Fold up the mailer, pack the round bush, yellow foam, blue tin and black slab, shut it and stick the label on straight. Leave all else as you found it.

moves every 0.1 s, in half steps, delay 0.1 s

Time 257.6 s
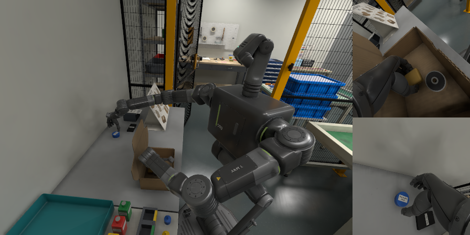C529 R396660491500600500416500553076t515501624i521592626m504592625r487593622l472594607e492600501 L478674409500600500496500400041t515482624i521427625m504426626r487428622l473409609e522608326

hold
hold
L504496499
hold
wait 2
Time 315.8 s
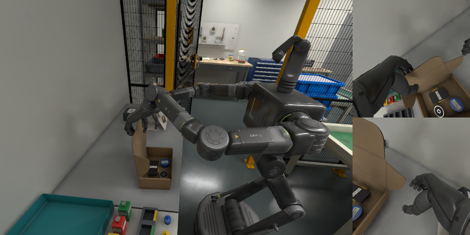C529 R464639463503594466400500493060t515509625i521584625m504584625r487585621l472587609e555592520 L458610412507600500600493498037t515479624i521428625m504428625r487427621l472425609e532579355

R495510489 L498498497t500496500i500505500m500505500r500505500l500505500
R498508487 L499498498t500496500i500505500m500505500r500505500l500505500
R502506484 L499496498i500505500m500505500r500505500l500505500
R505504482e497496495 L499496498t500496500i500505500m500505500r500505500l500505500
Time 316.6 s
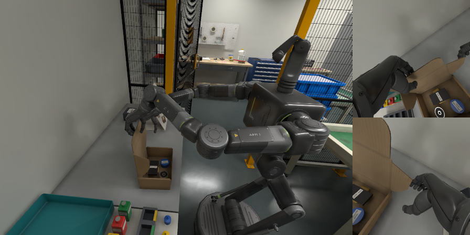C529 R463642458503594466400500493060t515509625i521584625m504584625r487585621l472587609e554592518 L457610411507600500600493498016t515471624i521440626m504440625r487439621l472437609e532579356

R508502483 L499498498t500496500i500506500m500505500r500505500l500505500
R523502487 L501502497t500496500i500506500m500505500r500505500l500505500
R538500489 L502504499t500496500i500506500m500505500r500505500l500505500
R553498488 Lt500495500r500504500l500504500
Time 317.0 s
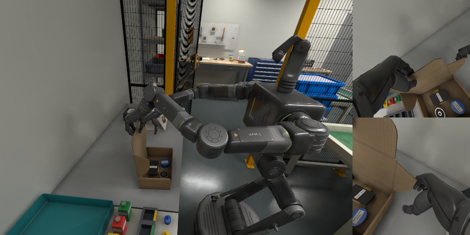C529 R465643455503594466400500493060t515509625i521584625m504584625r487585621l472587609e554593519 L456610412507600500600493498004t515465624i521447626m504447626r487445622l472444609e532579356

R558498485 Lt500495500r500503500
R558500478499500506500 Lt501493498i499505498m500502499r500506500l501505500
R554502469501498512500 Lt503480492i499511495m500505497r501505499
R547506459506498523500i500498501 Lt505468484i498516492m501509495r501506497l501502499
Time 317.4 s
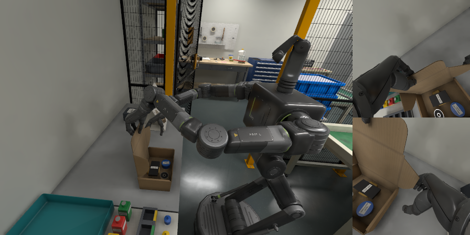C529 R474643453501594466400499494061t515509625i521586625m504584625r487585621l472587609e558594523 L456610412507600500600493498000t514464625i521450626m504448626r487448622l472447610e532579356

R540508451511500531500 Lt506464481r502507497l502503499
R531510450515502536500i500497501 L502498499500498500500i498514493m501508496r501506497l501503499
R524512450516502538500i500498500 Lt506465482l501503499
R514512449517504539500i501498500e499548470 Lt506465483
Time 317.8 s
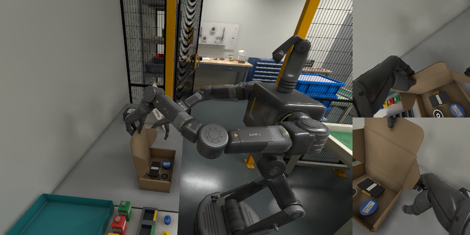C529 R481645445481594473403478494060t515509625i520584626m504584625r487585621l472587609e562602523 L456611411507600499600493498000t514464624i521452624m505450625r487449622l472448610e532579356

R508512448517504539500 Ll502504499
R500512447517506539500 Lt507465482r502507497l502503499
R496512447517508539500
R488512450517510539500i502500499
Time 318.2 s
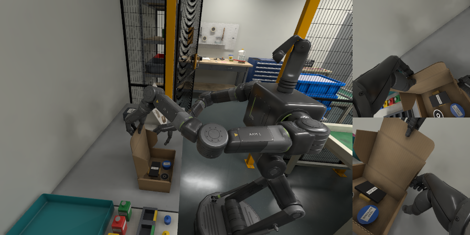C529 R481647438459590483410457494060t515509625i520583626m504584625r487585621l472587609e562610518 L456611411507600499600493498000t514464624i520452624m505451625r487449622l472448610e532579356

R480510453514510539500
R471508457510508532500i502503500e485534438
R462506458506504523500i501504500
R451502468503502512500i501504500
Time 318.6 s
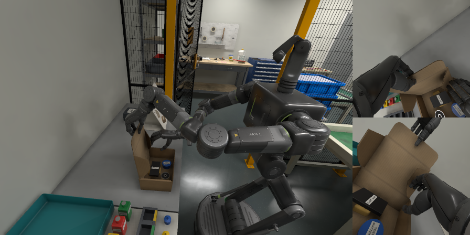C529 R477649430438578494422438495059t515509625i521581625m504584625r487585621l472587609e560619506 L456611411507600500600493498000t515463624i520451625m505451625r488450622l472449609e532579356

R453500477
R486496493i500504500
R528494505
R555494513e520504530 Lt506466483i499518492
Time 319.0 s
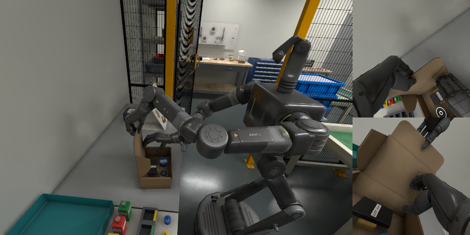C529 R470649425434575495425434495060t515509625i522584625m504584625r487585621l472587609e558620500 L456610411507600500600493498000t515463624i520450625m505451625r488452622l473451609e532579356

R560492517e520502533
R561484519501500494500i500502501e516494535
R562476521501500487500i500501501e514490539
R565470521500500483500i499498500e513484540
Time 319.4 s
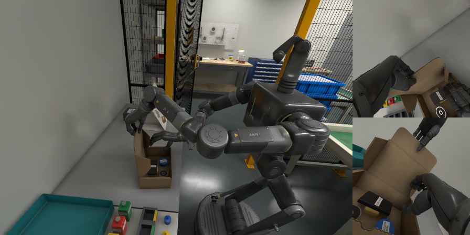C529 R481647429435576495424435495061t515509625i522587626m504584625r487585621l472587609e561620507 L456610411507600500600493498000t516463624i522451625m505451625r488452622l473451609e532579356

R563470522502500482500e510482537
R544478516e506486523
R521490505501500494500
R504498499 Li497517492
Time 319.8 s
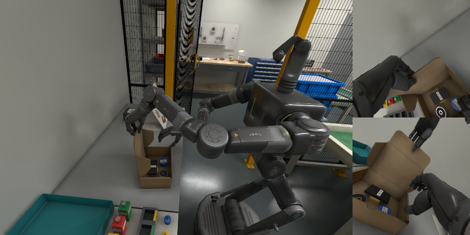C529 R491643432442582496419442494060t515509625i521584625m504584625r487585621l472587609e563618512 L456610411507600500600493498000t516463624i522451625m505451625r488452622l473451609e532579356

hold
hold
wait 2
R501498502
hold
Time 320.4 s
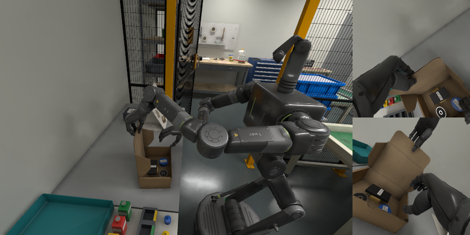C529 R492643432443582496418443494060t515509625i521584625m504584625r487585621l472587609e563617512 L456610411507600500600493499000t516463624i522451625m505451625r488452622l473451609e532579357

hold
R503500512502484499500t500494500i500506500m500506500r500506500l500505499 Lm499507497
R506504523502468496500t500489500i500512500m500512500r500512500l500510498
R504504531502458496500t500484500i500516500m500516500r500516500l500513496
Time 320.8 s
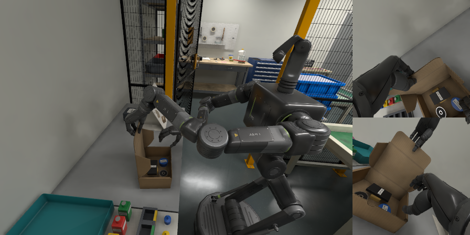C529 R492643433444582493418443489066t515506625i521588625m504587625r487588622l472590608e563617513 L456610411507600500600493498000t516463624i522451625m504451625r488452622l473451609e532579357

R506504530502456496500t500484498i500515499m500516500r500513500l500512495 Li497516492m501506497
R505504528502456496500r500508500l500508496
R505504528504456495500i500504499r500506500
R505504528504456495500
